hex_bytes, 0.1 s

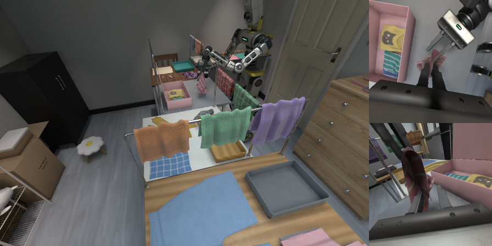R 114 651 1449, -37 19 -91, -92 1 38, 32. L 131 558 1409, -20 95 24, 97 15 21, 10. Base. Camera 1583, -4 64 77, 100 6 0

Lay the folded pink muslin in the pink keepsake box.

80382B80B83A7FF7F4B6A8057FD7F77D8821824EE9800800800
